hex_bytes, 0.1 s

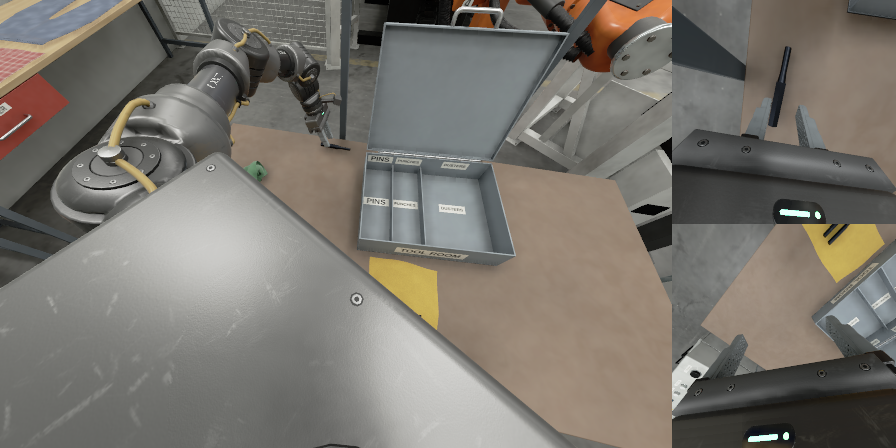R 445 243 17, 0 100 0, -74 0 67, 110. L -31 619 695, 33 94 -9, -26 0 -97, 35. Base. Head 42 62. Camera 1485, 0 88 47, 100 0 0

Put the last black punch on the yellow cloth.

8008008008008008000007FD7E2832800800800ADD800800800800800
